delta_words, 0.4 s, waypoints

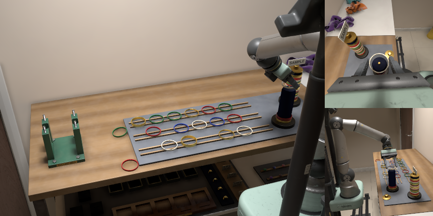R 461 664 1219, 66 71 25, 36 0 -93, 59. Camera 856, -1 53 85, 100 2 0

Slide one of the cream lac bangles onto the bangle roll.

R down 71 away 1 tipaway 0 close 5
